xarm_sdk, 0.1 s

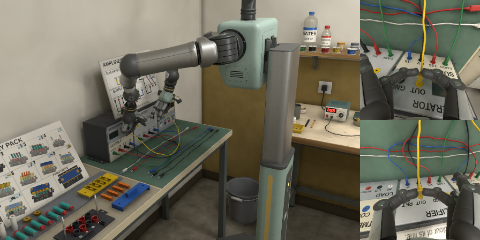R 556 -71 164, 24 14 -96, -3 99 13, 5, tips 0 -12 128, 23 76 145, 0 11 131, -23 76 145. L 613 162 131, 23 -14 -96, 4 99 -13, 3, tips 0 12 129, 23 -102 130, 0 -9 130, -23 -100 131. Base. Camera -407 1434 815, 46 -81 -36, -88 -48 -3
right.set_servo_cartesian([555.9, -71.2, 164.0, 172.0, 13.8, 179.8])
right.set_gripper_position(36)
right.move_thumb(0.0, -12.3, 128.0)
right.move_index(23.0, 76.2, 145.3)
right.move_middle(0.0, 10.8, 130.8)
right.move_ring(-23.0, 76.5, 145.3)
left.set_servo_cartesian([613.1, 162.5, 131.3, -172.2, 13.8, 179.3])
left.set_gripper_position(22)
left.move_thumb(0.0, 11.7, 129.0)
left.move_index(23.0, -102.1, 129.7)
left.move_middle(0.0, -9.3, 130.4)
left.move_ring(-23.0, -100.4, 131.2)
base.move(0.0, 0.0, 0.0)

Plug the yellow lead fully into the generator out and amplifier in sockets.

right.set_servo_cartesian([555.9, -71.3, 164.0, 172.0, 13.8, 179.8])
right.set_gripper_position(0)
right.move_thumb(0.0, -4.1, 122.9)
right.move_index(23.0, 76.3, 145.2)
right.move_middle(0.0, -2.2, 123.6)
right.move_ring(-23.0, 76.6, 145.2)
left.set_servo_cartesian([616.0, 162.7, 131.3, -172.2, 13.7, 179.2])
left.set_gripper_position(0)
left.move_thumb(0.0, 7.7, 129.0)
left.move_index(23.0, -102.7, 129.2)
left.move_middle(0.0, -4.3, 130.4)
left.move_ring(-23.0, -103.0, 129.4)
base.move(-0.1, 0.0, 0.0)
